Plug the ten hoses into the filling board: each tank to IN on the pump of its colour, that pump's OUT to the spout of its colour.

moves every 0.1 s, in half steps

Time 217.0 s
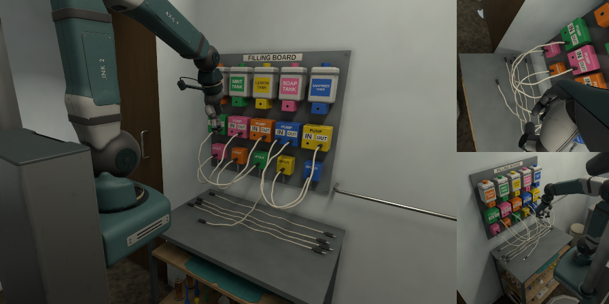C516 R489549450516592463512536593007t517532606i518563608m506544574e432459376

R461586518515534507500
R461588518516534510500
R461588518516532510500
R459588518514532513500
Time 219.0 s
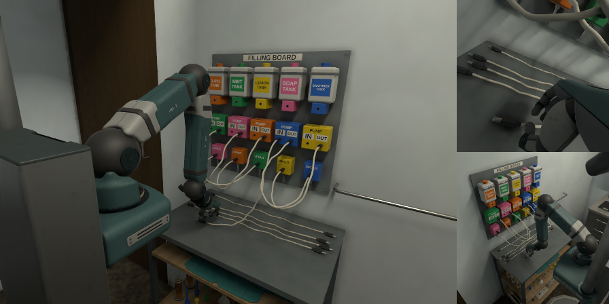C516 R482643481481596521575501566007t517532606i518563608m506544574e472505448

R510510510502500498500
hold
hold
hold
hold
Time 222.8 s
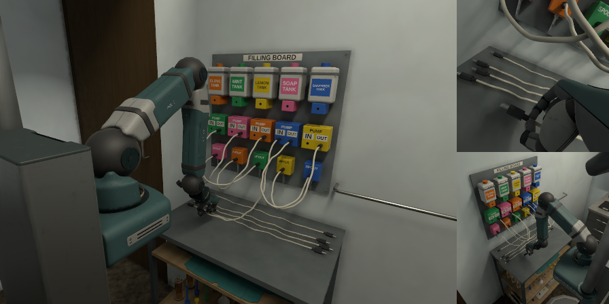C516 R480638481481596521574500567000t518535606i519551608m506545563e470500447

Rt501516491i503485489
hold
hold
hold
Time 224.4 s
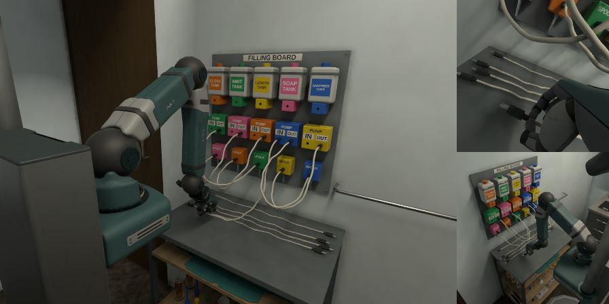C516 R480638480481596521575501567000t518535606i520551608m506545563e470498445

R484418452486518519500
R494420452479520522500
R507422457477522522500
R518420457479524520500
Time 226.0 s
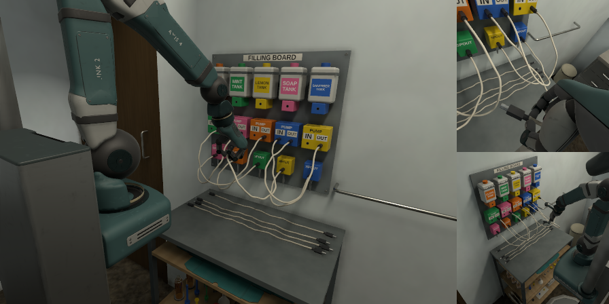C516 R499565443466588534592538492000t518535606i520551608m506545563e431459377

R566412469512530492500
R566412469510528492500
R564412469507526495500
R564412469506526499500
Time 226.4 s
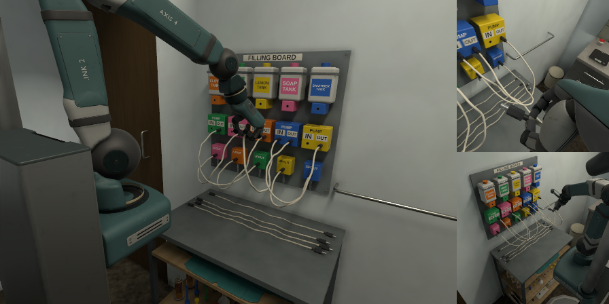C516 R512546438480586547591534476000t518535606i520551608m506545563e425460375

R566414471506526499500
R569416474507524497500
R573420483507522495500
R579428496510520494500
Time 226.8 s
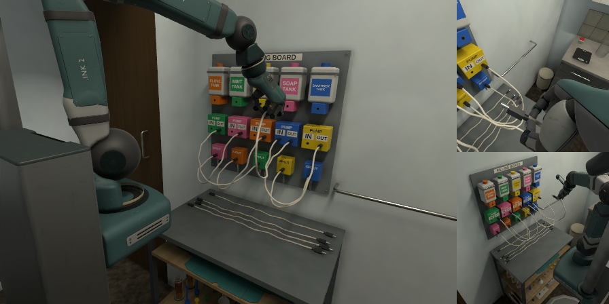C516 R528526433491583554585535460000t518535606i520551608m506545563e427459377

R586448519509516496500
R594464539507510497500
R595482553503506503500
R591494563502504509500
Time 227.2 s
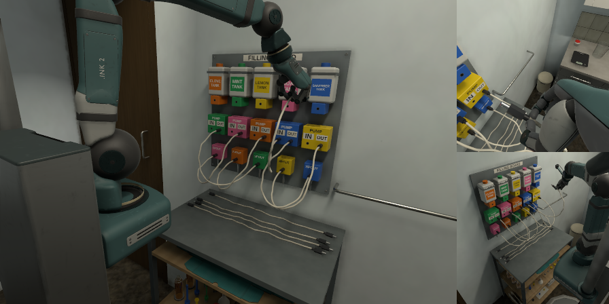C516 R547518439497581559582536455000t518535606i520551608m506545563e442459384

R585508570499502514500
R582518575497500516500
R575532580494498519500
R564544581491496521500
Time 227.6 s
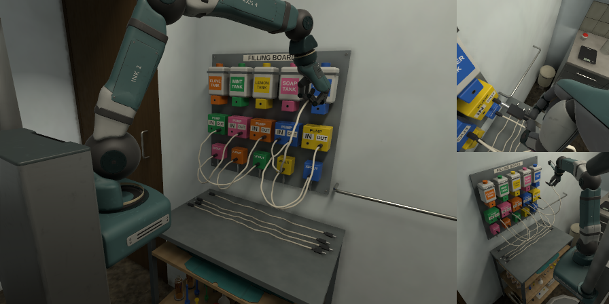C516 R564521454486581556577545454000t518535606i520551608m506545563e467466397

R550546572492494519500
R534540559493494515500
R517522534496496507500
R505508513
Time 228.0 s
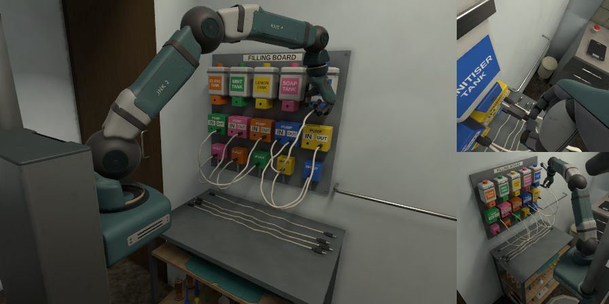C516 R572530466475582551573551454000t518535606i520551608m506545563e483477407

Rt501514492i503486490
Rt501510495i502489493
Rt500507497i501492495
Ri502492495
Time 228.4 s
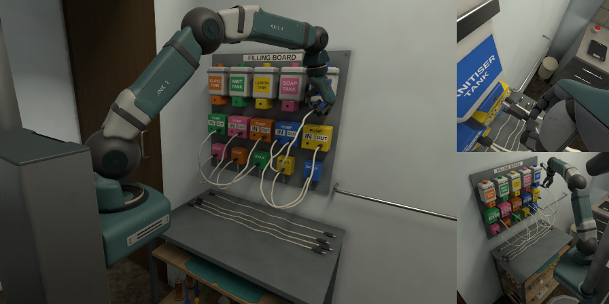C516 R572530466475582551573550454000t518535606i520551608m506545563e483477407

hold
Rt500508496
hold
hold
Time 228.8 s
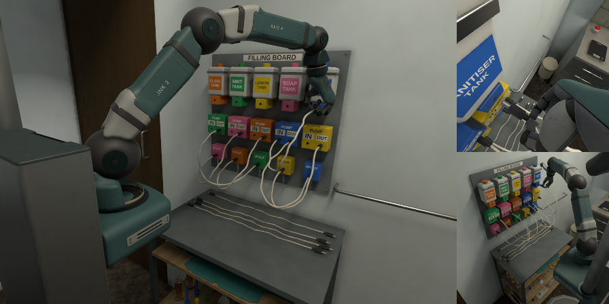C516 R572529466475582551573550454000t518535606i519551608m506545563e483477407

hold
hold
hold
hold
R501506506500502502500
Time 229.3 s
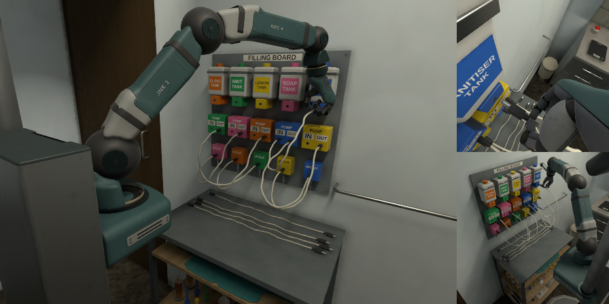C516 R572529466475582551573550454000t518535606i519551608m506545563e483477407

R501510513
R503508513
R504504509
R503500505
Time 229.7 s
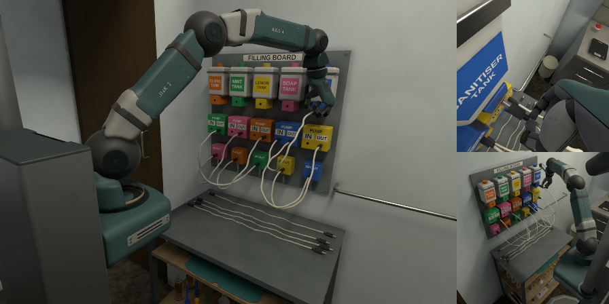C516 R572531468475582551572551454000t518535606i519551608m506545563e485479409

R505500505
R506500510500498500500
R508500512
hold
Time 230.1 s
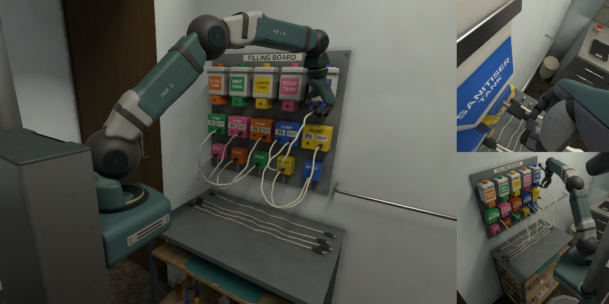C516 R573531470475582551573551454000t518535606i519551608m506545563e486481410

hold
Rt500509495i502490493
Rt500508496i502491494
hold
Rt501509495i502490493
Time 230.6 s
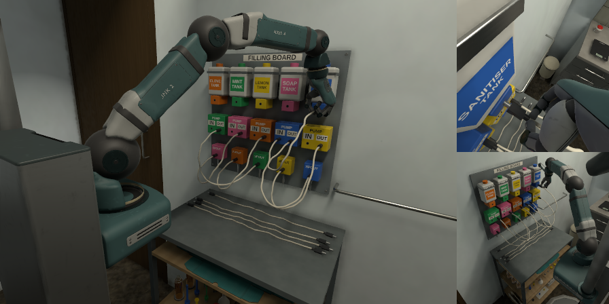C516 R574531470475582551573551454000t518535606i519551608m506545563e486481410

Rt501511494i503489492
R502496502502502498500t500509496i502491494
R505490503505504495500t500510495i502490493
R509488508505504495500t501512494i503488492
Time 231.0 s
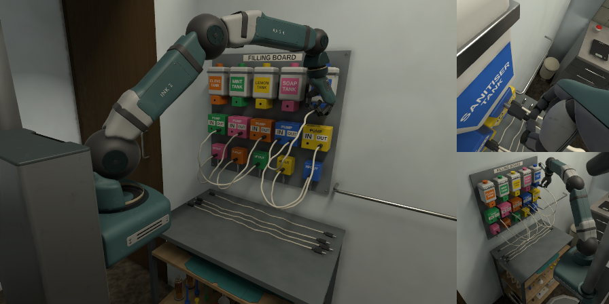C516 R574530470477582553573550454000t518535606i519551608m506545563e486480410

R515494517503502497500t501513493i503487491
R516502528500498498500t501515492i503486490
R518508530t502516491i504485489
R518506530500498500500t502516491
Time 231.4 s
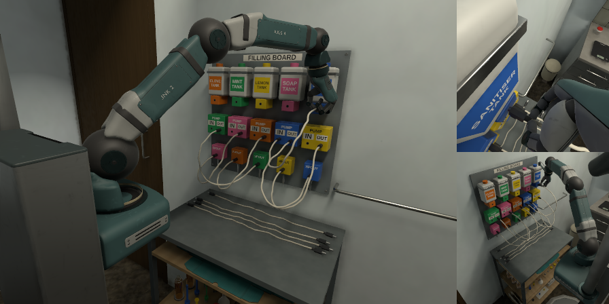C516 R576529472478581554574550454000t516536606i519551608m506545563e487482411

R518510532
R515512534500498500500
R512510531t507515493
R511504525
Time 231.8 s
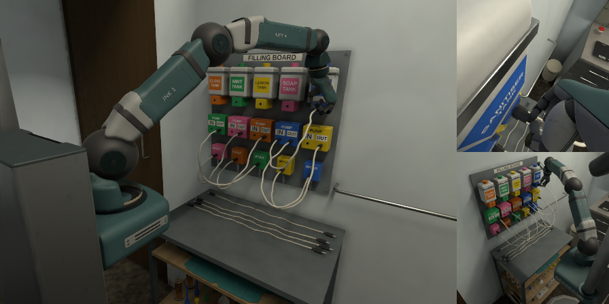C516 R577529474478581554574550455000t512536605i519552608m506545563e489484413

R511504525
R510502521
R506500510
R502500502498500500500
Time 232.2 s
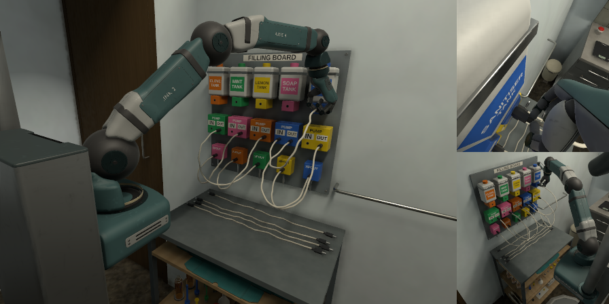C516 R577529474478581554574550455000t512536605i519552609m506545563e488483412

R498500498
R497500495
R497500497
hold
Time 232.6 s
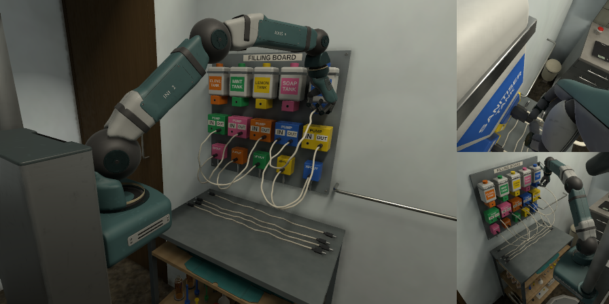C516 R576529474478581554574550454000t512537605i519552608m506545563e487482411

R498498498
R498498498500500500500
Rt507513493i504485489m500500501
Rt506507497i502494494m500499504
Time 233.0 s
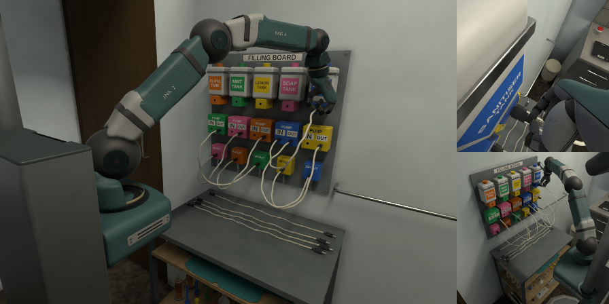C516 R576529473478581554574550454000t512536605i519552609m506545563e487482411

Rt506499500i500505498m500497506
Rt505496501i499510499m500499509
R500500500500500500500t504496501i497510500m500499507
R502502502t502497501i498506501m500501505
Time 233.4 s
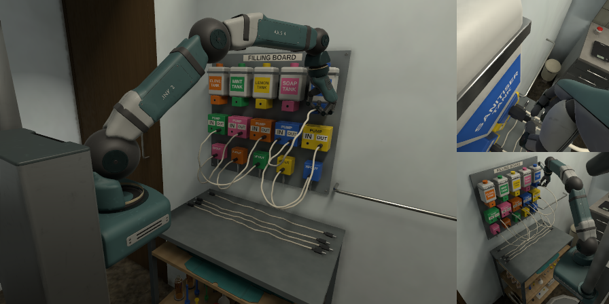C516 R576529473478581554573550454005t518532606i518562608m506543573e487482411

Rt500499500
hold
R497494493i500499500
R499480477500502500500
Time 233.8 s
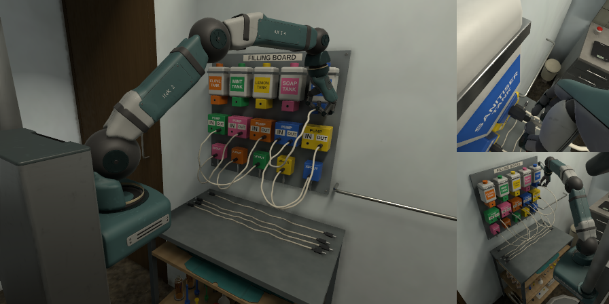C516 R576528472478581554573550454006t518532606i518562608m506543574e487482411

R492462459
R478444442498500498500
R459436434497494497500
R447434431495490495500
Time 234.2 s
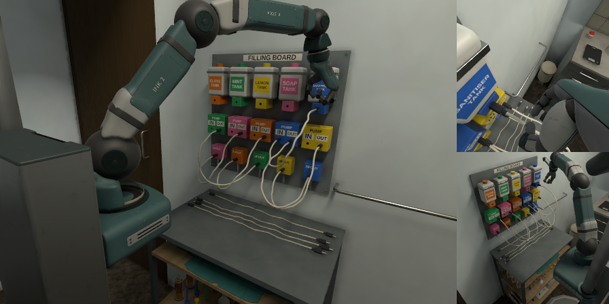C516 R570517460479582552575548455006t518532606i518562608m506544574e480474404

R446444427493484494500
R448462417491478494500
R454482410488474491500
R459502405486470491500
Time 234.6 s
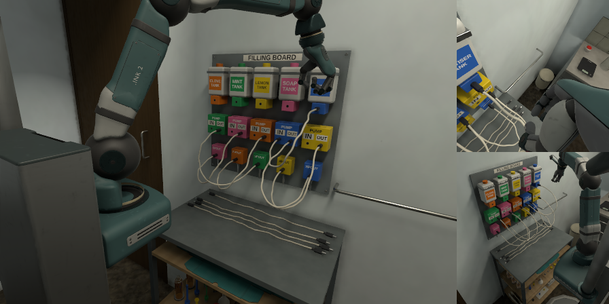C516 R559511443477587544584540465006t518532606i518562608m506544574e466465394

R465514405483468492500
R468520403483466492500
R472524404483466492500
R473532408482468490500
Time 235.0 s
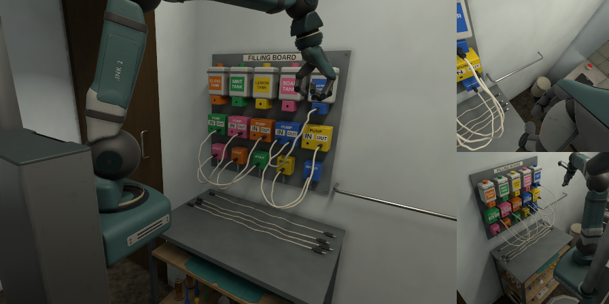C516 R552515423474593527593532481006t518532606i518562608m506544574e454461387

R480548422484468490500
R490572443484468490500
R502590462484468490500
R509602475486468491500
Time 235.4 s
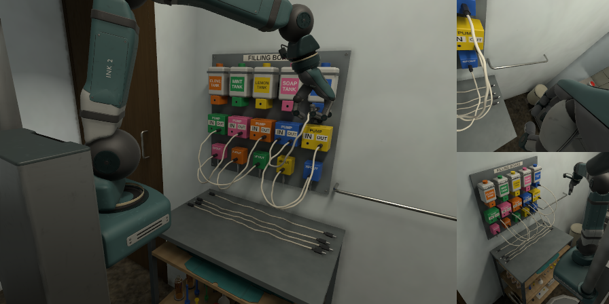C516 R550529413476596512597524498006t518532606i518562608m506544574e449460384

R512606484486470491500
R511608486486470489500
R511606486486470489500
R511606488486470489500
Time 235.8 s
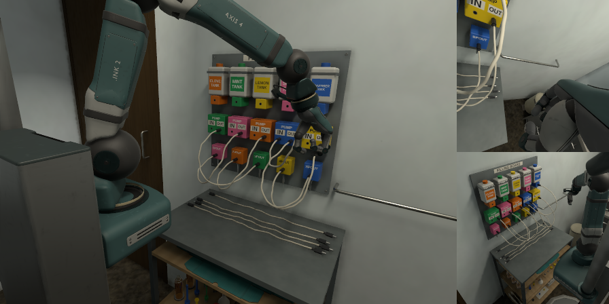C516 R553554409483598496596518520006t518532606i518562608m506544574e455461385

R511608488486470489500
R511608488486472489500
R511608488486472489500
R510606490484472488500
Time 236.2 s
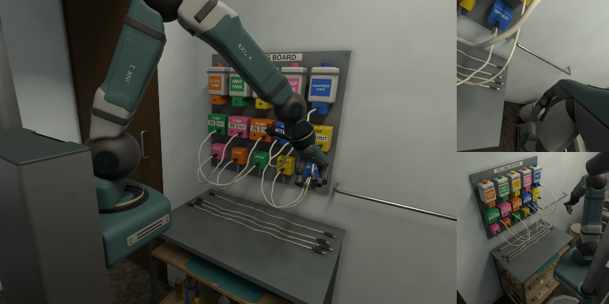C516 R555573406491598484592514536006t518532606i518562608m506544574e466464387

R511608494484470488500
R514608503486472487500
R515606514488474487500
R519602525491474486500
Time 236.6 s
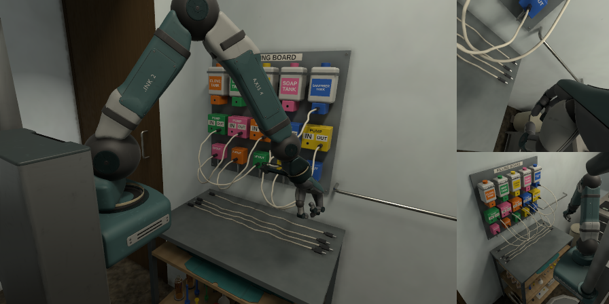C516 R559596406503596474584512553006t518532606i518562608m506544574e481472391

R523600534491476484500
R524598542493478484500
R524596548495480485500
R527592553497480485500
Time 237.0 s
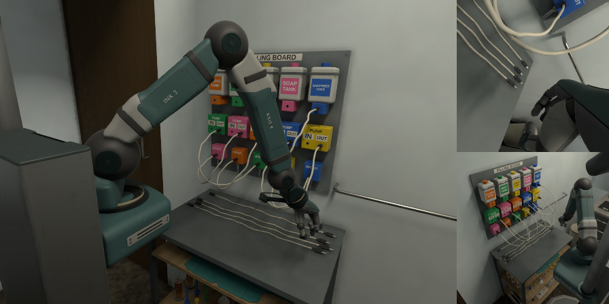C516 R565619415520593470574506567006t518532606i518562608m506544574e497486397

R532586560497480485500
R537578567499482487500
R543566577500484490500
R547554584502486492500
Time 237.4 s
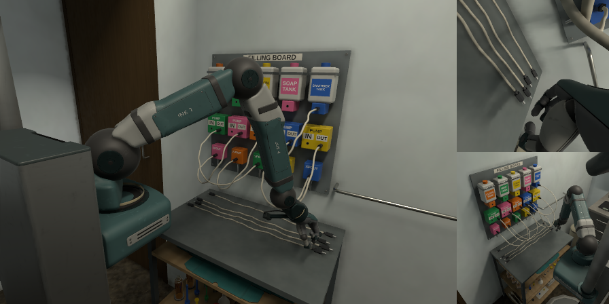C516 R574634428531591472566501575006t518532606i518562608m506544574e507502406

R548542582501488494500
R542532572501490496500
R529522555500494498500
R514508530
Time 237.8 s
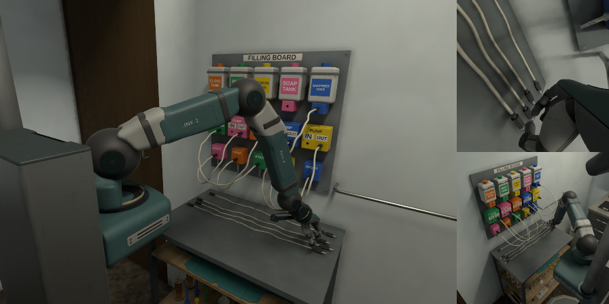C516 R582641441534590474561500579006t518532606i518562608m506544574e510514413

R504500511
hold
R500500502500500500500
hold
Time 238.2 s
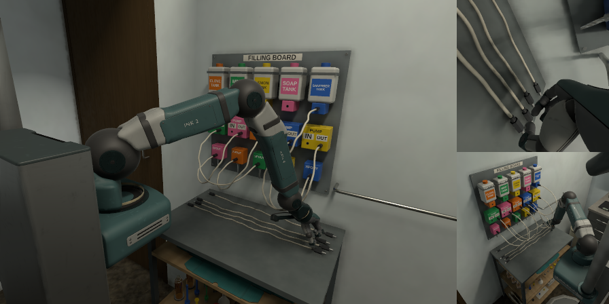C516 R582641442534590474561500580006t518532606i518562608m506544574e510514413

hold
hold
hold
hold
R493526503
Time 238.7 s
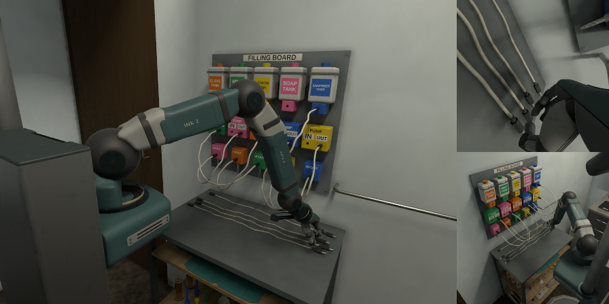C516 R582641442534590474561500580006t518532606i518562608m506544574e510515413

R487550505500498500500
R485554505
R487538503
R492520500
